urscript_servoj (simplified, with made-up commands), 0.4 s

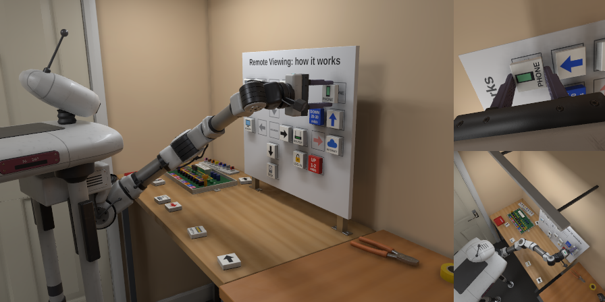R joints 30 122 74 61 149 77 28, 647 -597 424, 89 -46 -2, -2 0 -100, 49. Torso joints 433. Base. Camera -317 -1136 523, 70 68 -23, 69 -72 -3
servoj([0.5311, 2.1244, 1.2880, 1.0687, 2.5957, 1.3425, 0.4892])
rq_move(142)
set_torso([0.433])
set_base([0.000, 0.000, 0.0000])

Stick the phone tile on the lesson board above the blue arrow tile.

servoj([0.5380, 2.1230, 1.2930, 1.0530, 2.5980, 1.3355, 0.4920])
rq_move(160)
set_base([0.000, 0.000, -0.0003])
